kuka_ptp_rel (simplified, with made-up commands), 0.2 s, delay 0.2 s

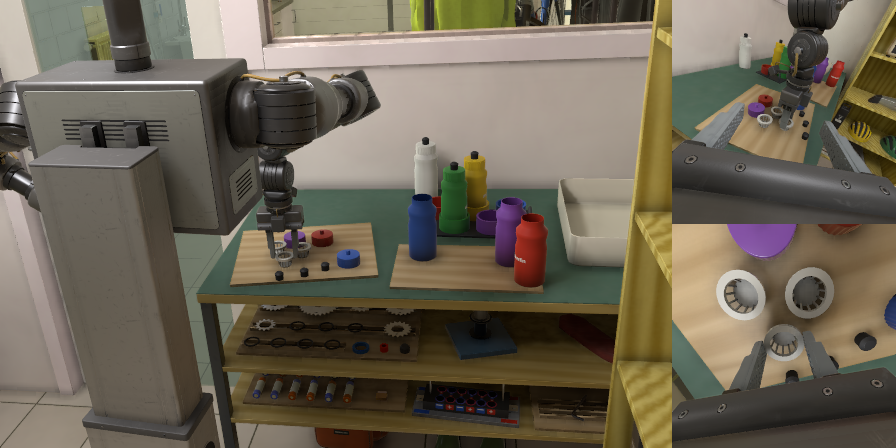R joints 82 8 -118 95 -62 -11 -14, 451 -81 43, 0 0 -100, 18 -98 0, 47. L joints 51 57 -117 132 34 -8 -143, 379 113 200, 50 -85 -18, -86 -51 -1, 95. Torso joints 927. Base. Camera -1026 -658 830, 87 26 -41, 25 -97 -7

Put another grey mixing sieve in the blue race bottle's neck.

R: PTP_REL {A1 3.32, A2 1.91, A3 1.35, A4 4.09, A5 -1.84, A6 1.63, A7 1.61}
R: GRIP(44.3)
L: PTP_REL {A1 -0.04, A2 -0.04, A3 0.00, A4 0.09, A5 0.04, A6 -0.10, A7 -0.13}
